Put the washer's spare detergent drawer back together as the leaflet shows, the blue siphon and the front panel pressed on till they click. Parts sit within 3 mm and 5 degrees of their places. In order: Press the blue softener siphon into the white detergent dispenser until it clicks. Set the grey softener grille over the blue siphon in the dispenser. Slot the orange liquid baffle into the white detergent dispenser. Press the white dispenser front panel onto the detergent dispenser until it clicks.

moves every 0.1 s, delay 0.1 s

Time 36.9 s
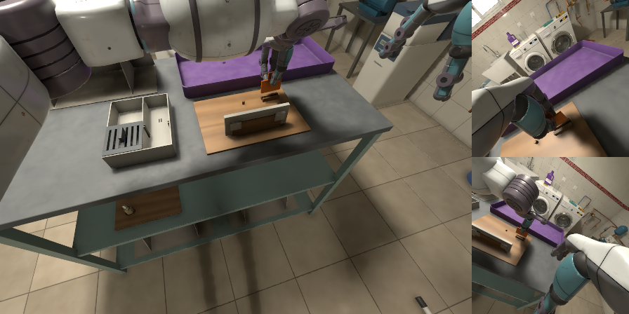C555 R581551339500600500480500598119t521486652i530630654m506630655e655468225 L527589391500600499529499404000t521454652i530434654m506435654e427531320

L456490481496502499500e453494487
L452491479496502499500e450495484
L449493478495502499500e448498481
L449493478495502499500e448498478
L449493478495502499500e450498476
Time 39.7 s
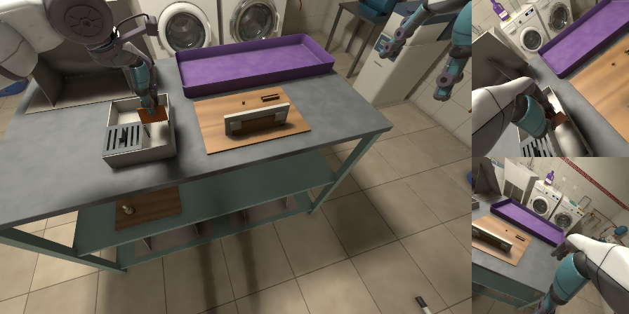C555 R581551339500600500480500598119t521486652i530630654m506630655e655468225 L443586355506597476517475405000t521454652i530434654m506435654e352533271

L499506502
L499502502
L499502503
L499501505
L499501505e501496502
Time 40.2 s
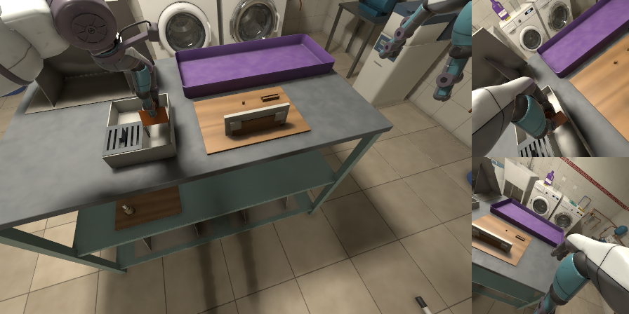C555 R581551339500600500480500598119t521486652i530630654m506630655e655468225 L443588356506597476517475405000t522454652i530433654m506435654e352534271

L500501501
L501502496
L501502495
hold
hold
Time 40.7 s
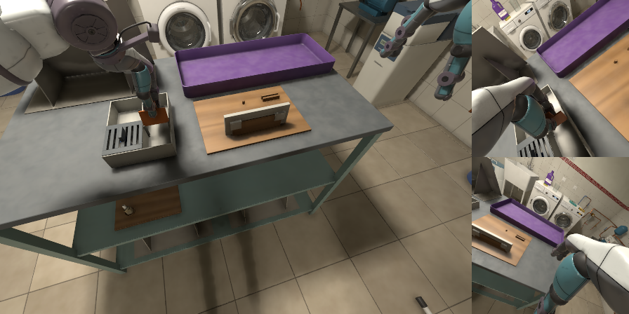C555 R582551339500600500480500598119t521486652i530630654m506630655e655467225 L443588355506597476517475405000t522454652i530433654m506435654e352533271

hold
L500500500
hold
hold
L501500497506500502500
L502501494511499504500
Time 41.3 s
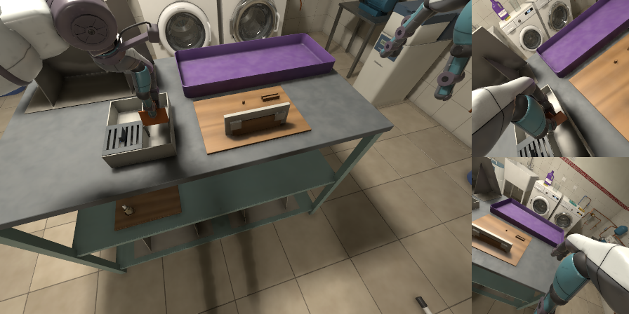C555 R582551339500600500480500598119t521486652i530630654m506630655e655467225 L443588355506597477517476405000t522454652i530433654m506435654e352533271

L503503491516499505500
L503507490517500505500
L502513492514500504500
L501517495508500503500
L501520498503500501500e499507498
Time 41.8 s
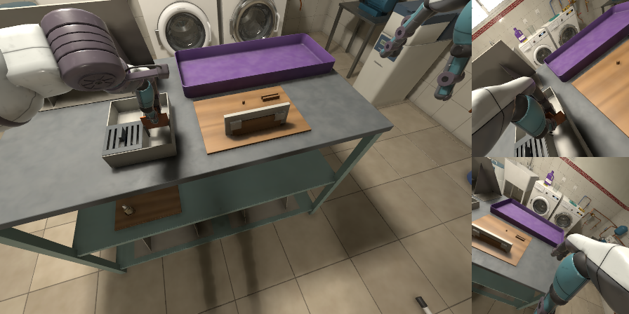C555 R582551339500600500480500598119t521486652i530630654m506630655e655468225 L444592353499600501519502402000t522454652i530433654m506435654e349536267

L501518499
L500511500
L500504499500500500500
L500500500
hold
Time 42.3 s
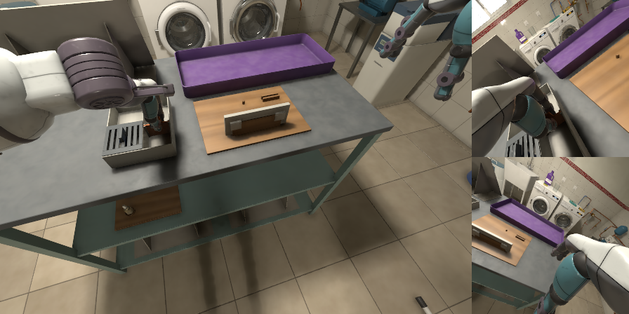C555 R582551339500600500480500598119t521486652i530630654m506630655e655468225 L444598352498600503519503402000t522454652i530434654m506435654e349539266

Lt500492498i500504499m500504498
L500501500t500497499i500501499m500501499
Lt500501500i500499500m500499500
L500502500
Lt500501500i500499500m500499500
L500501500t500501500i500499500m500499500
Lt500503500i500497500m500497500
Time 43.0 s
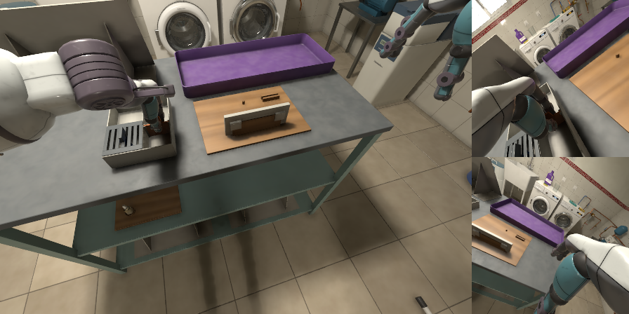C555 R581551339500600500480500598119t521486652i530630654m506630655e655467225 L444599352498600503519503402003t522456653i530432654m506433654e349540266

Lt500504500i500497500m500497500
Lt500503500i500496500m500496500
L500498500t500502500i500496500m500494500
L500493500t500505500i500493500m500491500
L501486500t500508501i500491501m500489500
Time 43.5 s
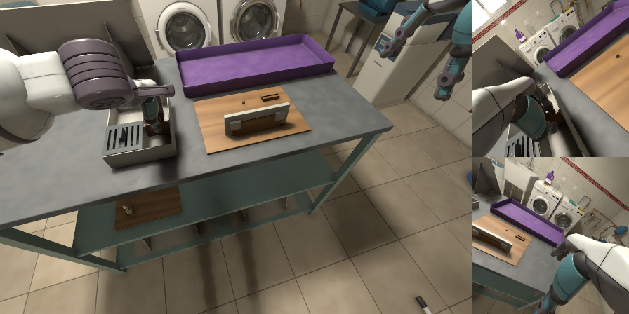C555 R582551339500600500480500598119t521486652i530630654m506630655e655467225 L444598352498600503519503402012t521460653i530427654m506427654e349540266

L505477501t500511501i500489501m500489500
L513473501500499500500m500492500e507486512
L526474503t500504500i500495500e516485524
L540479504499498500500e524488535
L550484505499498500500e534492544
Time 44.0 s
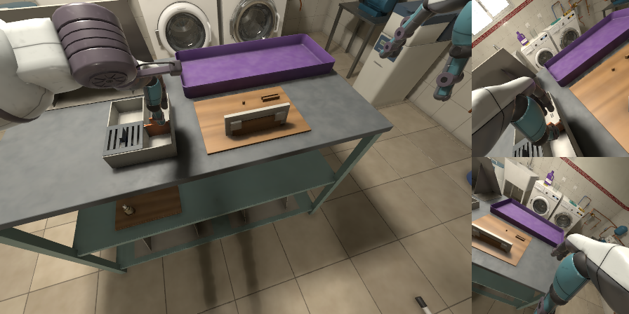C555 R582551339500600500480500598119t521486652i530630654m506630655e655468225 L451587353498600503520503402036t521470653i530415655m506414654e352535271

L555488505499498500500e539494546
L556490505499498500500e543494545
L556489505499498499500e545493542
L556491505500498499500e548494540
L556492505500498499500e549495537
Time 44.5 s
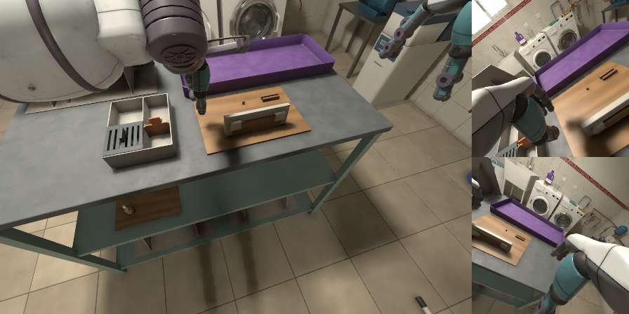C555 R581551339500600500480500598119t521486652i530630654m506630655e655467225 L479581355499600501524501403036t521470653i530414655m506414654e372531293

L557493505500498500500e551497535
L556494505499498500500e553497532
L555497505499498499500e553497528
L547501504500498499500e544499521
L536507503e534503515
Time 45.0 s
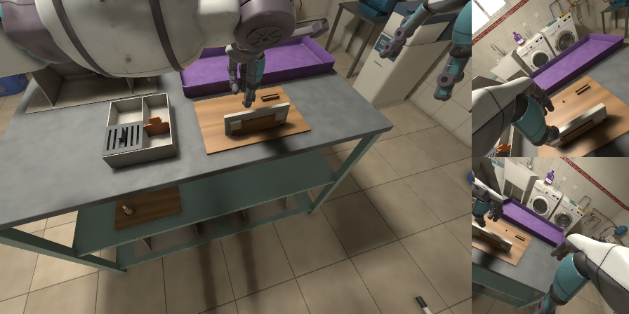C555 R581551339500600500480500598119t521486652i530630654m506630655e655467225 L507578358500600500528500404036t521470653i530414655m506414654e397529310

L522512501
L509512501
L502507500
L499504500
hold
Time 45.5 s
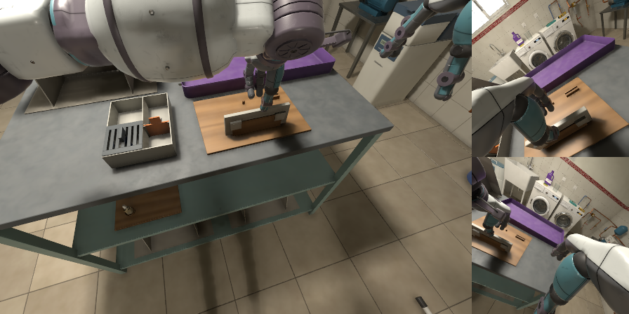C555 R582551339500600500480500598119t521486652i530630654m506630655e655467225 L515582358500600500528500404036t521470653i530414655m506414654e408531314

L500500500500499500500
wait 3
L500500500
hold
hold
L500504499t500495500i500503500m500503500
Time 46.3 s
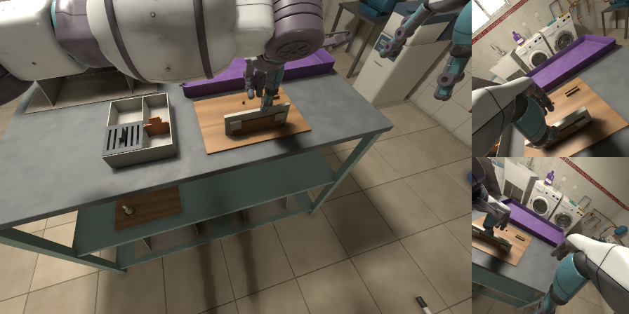C555 R582551339500600500480500598119t521486652i530630654m506630655e655467225 L515582358500600500529500404036t521470653i530414655m506414654e408532315

L500508498t500493500i500505500m500505500
L500514497499500500500i500505500
L500517498t500495500i500505500m500505500
L500516499t500496500i500505500m500505500
L500512500t500496500i500505500m500505500e500504500
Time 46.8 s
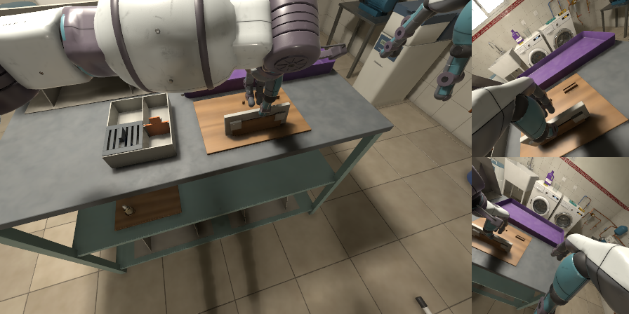C555 R582551339500600500480500598119t521486652i530630654m506630655e655467225 L515588357500600499529499404022t521463653i530420655m506420654e408535314

L500506500t500496500i500505500m500505500e500500500
Lt500495500i500505500m500505500
Lt500501500i500505500m500505500
Lt500501500i500505500m500505500
Li500506500m500505500
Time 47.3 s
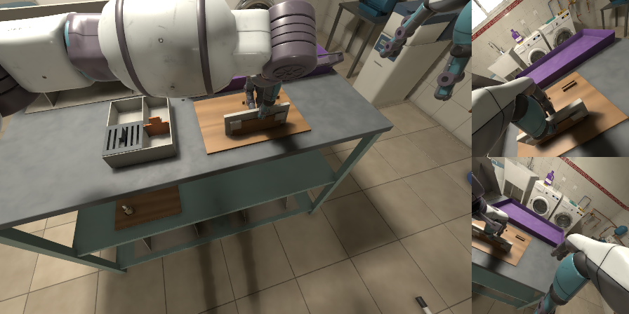C555 R582551339500600500480500598119t521486652i530630654m506630655e655467225 L515590357500600499529499404011t521460654i530428655m506428654e408536315

Li500506500m500505500
Lt500497499i500501499m500500499
Lt501488497i500505498m500501499
Lt502479493i499510495m500504497
Lt502475492i499515494m500507497
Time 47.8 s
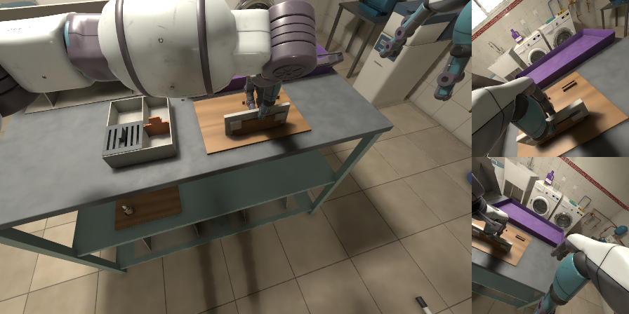C555 R582551339500600500480500598119t521486652i530630654m506630655e655467225 L515590357500600499529499404008t521459653i530431655m506430654e408536314

Lm500508496
hold
L500499500
L500492500
L500484500
L500476500
L500472500e500484500
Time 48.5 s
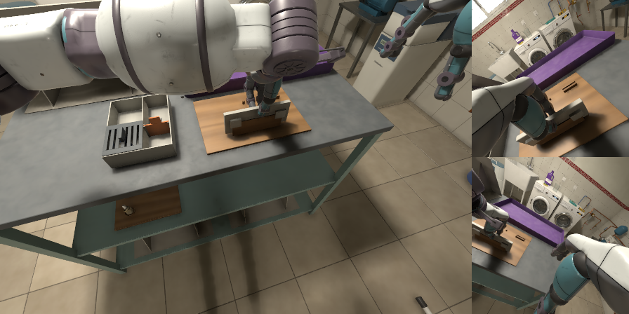C555 R582551339500600500480500598119t521486652i530630654m506630655e655467225 L515587357500600499529499404006t521458653i529431655m506431654e408534314

L500473500e500483500
L501478500e500486500
L500488500
hold
hold
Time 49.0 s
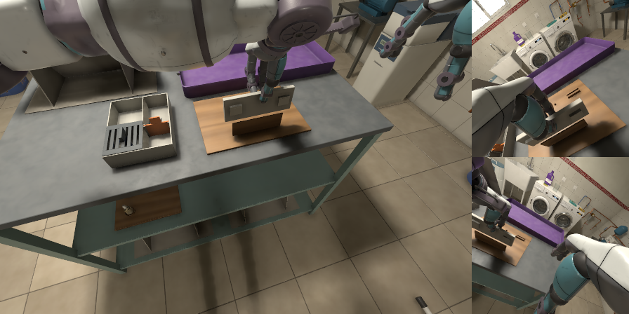C555 R581551339500600500480500598119t521486652i530630654m506630655e655467225 L515576357500600499529499404006t521458653i529431655m506431654e408528315

hold
L496498501
L489495503
L475493507501501500500
L463492510e466496485
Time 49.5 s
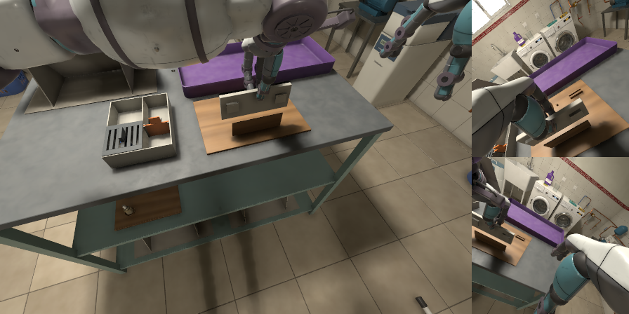C555 R581551339500600500480500598119t521486652i530630654m506630655e655467225 L512575358500600499529499404006t521458653i529431655m506431654e406528314

L453494514502500500500e458495480
L448496515
L446498515501501501500
L446499515501501501500e459501474
L446499516e461500473
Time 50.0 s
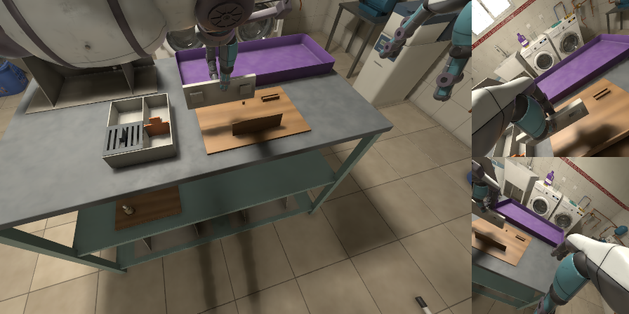C555 R581551339500600500480500598119t521486652i530630654m506630655e655468225 L487573365499600502527502404006t521458653i529431655m506431654e387527304

L446499516502500500500e463502472
L446499516e464503471
L446500515502500500500e467504471
L446500516e468503470
L446501515501501501500e473503472
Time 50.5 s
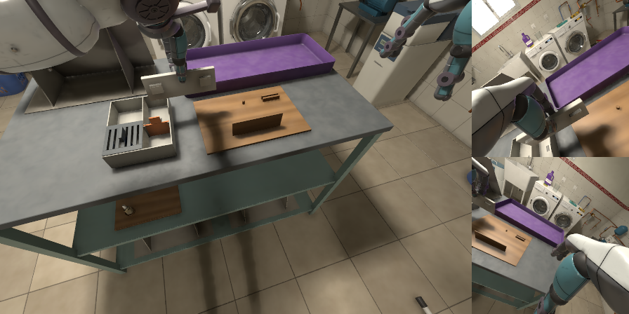C555 R582551339500600500480500598119t521486652i530630654m506630655e655468225 L460573374499600505527505404006t521458653i529431655m506431654e368528290

L446501515502501501500e475502472
L447502515e477504473
L448504515502500500500e479505474
L452507514e482506477
L462512511502501501500e487507483
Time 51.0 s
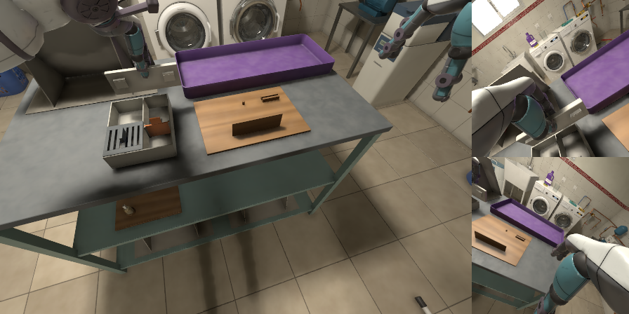C555 R581551340500600500480500598119t521486652i530630654m506630655e655468225 L433575382498600507526507404006t521458653i529431655m506431654e355530276

L474514507
L487513503
L496509501
hold
L501502500
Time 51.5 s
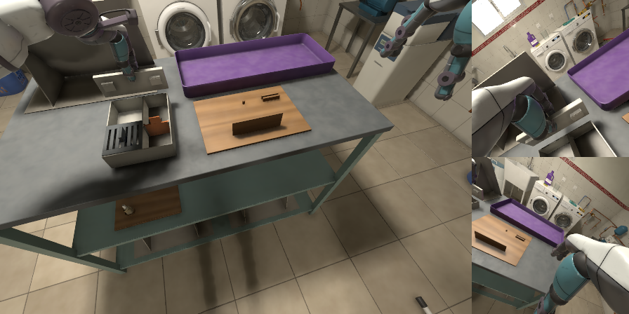C555 R582551339500600500480500598119t521486652i530630654m506630655e655467225 L424580384498600508525509404006t521458653i529431655m506431654e351533270

hold
hold
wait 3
L501504500497500499500
L501507500494500498500
L501508500495500498500
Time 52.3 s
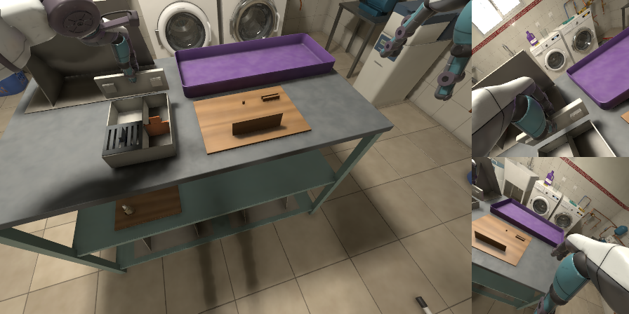C555 R582551339500600500480500598119t521486652i530630654m506630655e655467225 L424581384499600506525506403006t521458653i529431655m506431654e351533270

L501506500
L500504500
hold
hold
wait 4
L501500498
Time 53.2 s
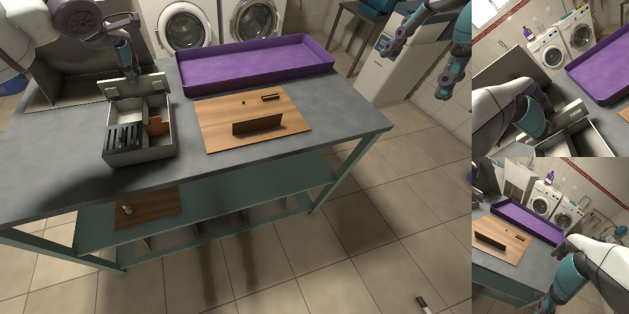C555 R582551339500600500480500598119t521486652i530630654m506630655e655467225 L424583384500600503525503403006t521458653i529431655m506431654e352534271

L501500497
L501503496
L501506496t501478493i500516494
L501511497
L501513499e499502498
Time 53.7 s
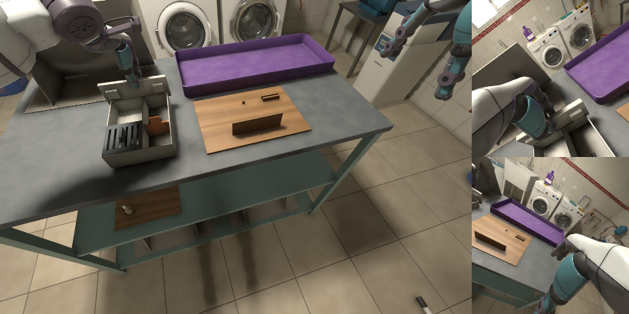C555 R582551339500600500480500598119t521486652i530630654m506630655e655467225 L425585383500600503525503403006t521458653i530431655m506431654e351535270

L501510500
hold
L500501499
hold
hold
hold
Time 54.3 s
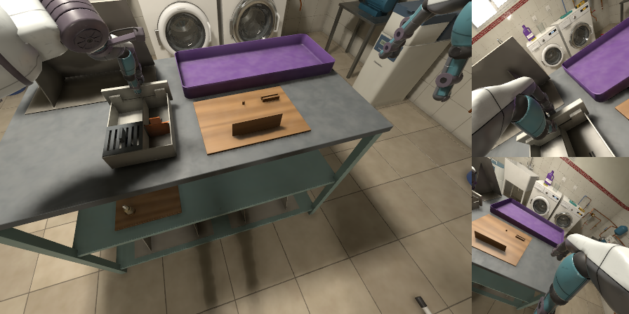C555 R581551339500600500480500598119t521486652i530630654m506630655e655468225 L425589383500600503526503403006t521458653i531432655m506431654e351536270

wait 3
L500503500t503469487i498521490m501510495
L500507500t503467486i498523489m501511495
L500510500t503466486i499524489m501512495
L500510500
L500509500
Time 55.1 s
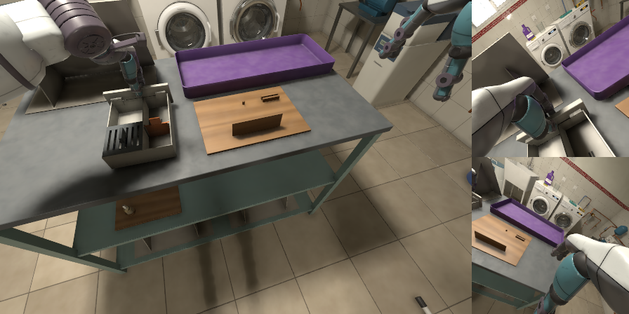C555 R581551339500600500480500598119t521486652i530630654m506630655e655468225 L425592383500600503525503403006t521457653i529432655m506431654e351538270

L500508500
L500510500
L500512500
L499514500
L499516500t506466486i502523490
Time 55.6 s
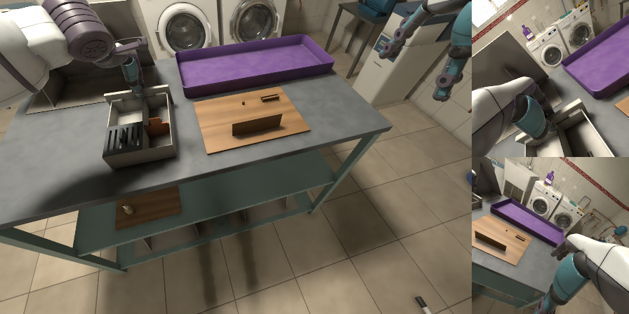C554 R581551340500600500480500598119t521486652i530630654m506630655e655468226 L425593383500600504525504403005t520457653i527432654m506431654e351539271

hold
hold
L499512500
L499509500
L499504500
L499500500
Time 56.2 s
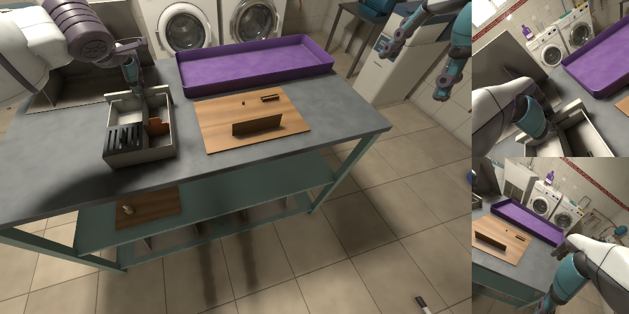C554 R581551340500600500480500598119t521486652i530630654m506630655e655468226 L425593383500600503525503403005t520457653i527432654m506431654e351539271

L500497500e500495501
L500494500
hold
L500495500
hold
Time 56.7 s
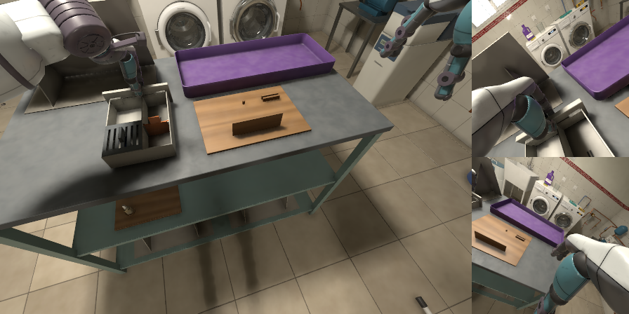C555 R581551339500600500480500598119t521486652i530630654m506630655e655467225 L425591382500600503525503403006t520457653i527431655m506431655e351537270

hold
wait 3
L500502500t502482494i501512495m500506497
L500504500t500501500i500501500m500501500
L500504500i500499500m500499500
hold
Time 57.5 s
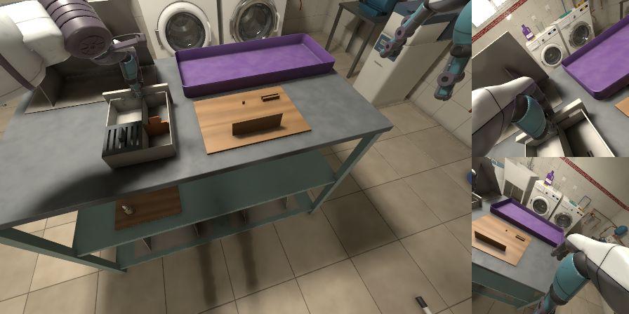C555 R582551339500600500480500598119t521486652i530630654m506630655e655467225 L425592383500600503525503403007t520458653i527431655m506431655e351538270

Lt500499500i500499500m500499500
Lt500500499i500499500m500499500
Lt501504499i499495499m500494499
Lt501506499i501492499m500492499
Lt502504500i502493500m500494500
Lt501500501i503496501
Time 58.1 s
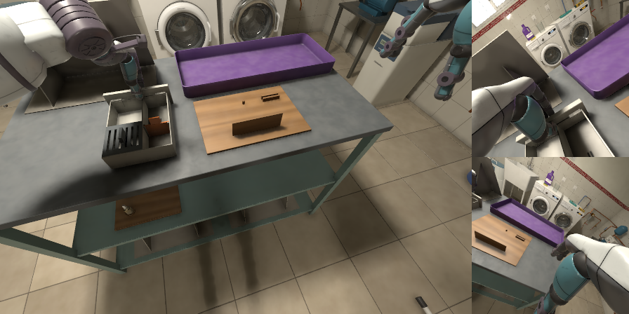C555 R582551339500600500480500598119t521486652i530630654m506630655e655467225 L425592383500600503525503403018t520463653i526426654m506425654e351538270

L500498500t501502501i502496501m500496501
L500494500t500505500i501493500m500493500
L500488499t500508500i501491500m500490500
L500481499
L501474497e499487499
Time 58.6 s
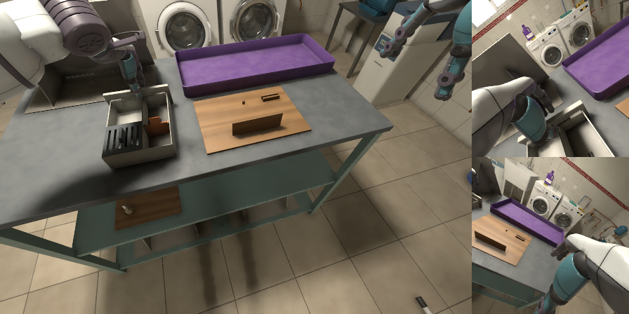C555 R582551339500600500480500598119t521486652i530630654m506630655e655467225 L425590382500600503525503403033t521469653i529415655m506415655e351537270

L502469494m500499500e499484499
L503464490e498483497
L504461486e496483494
L504459484e497483495
L504463484e497485495
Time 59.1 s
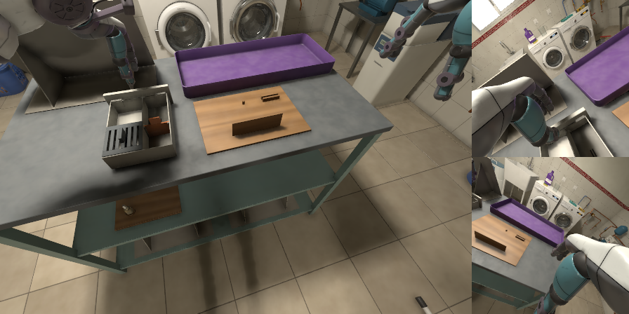C555 R582551339500600500480500598119t521486652i530630654m506630655e655467225 L426574379500600503525503403040t521472653i530412655m506411655e350530269

L504471487e499486497
L502479492
L501490496
hold
L501499500
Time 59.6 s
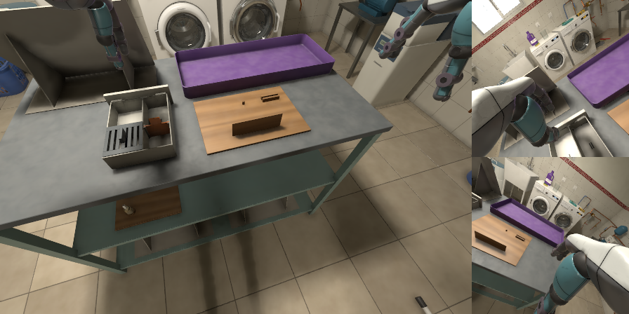C555 R581551340500600500480500598119t521486652i530630654m506630655e655468225 L427561373500600503525503403040t521472653i530412655m506411655e349524267

hold
hold
hold
hold
hold
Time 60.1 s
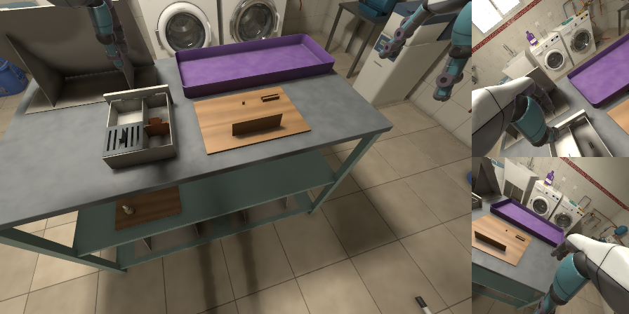C555 R581551339500600500480500598119t521486652i530630654m506630655e655468225 L428560373500600503525503403040t521472653i530412655m506411655e350524267

hold
hold
hold
hold
hold
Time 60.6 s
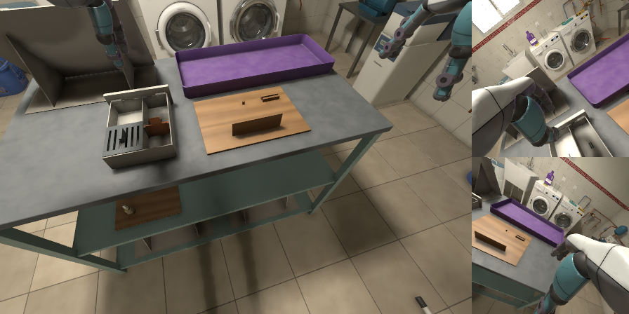C555 R581551339500600500480500598119t521486652i530630654m506630655e655467225 L428560373500600503525503403040t521472653i530412655m506411655e350524267

done
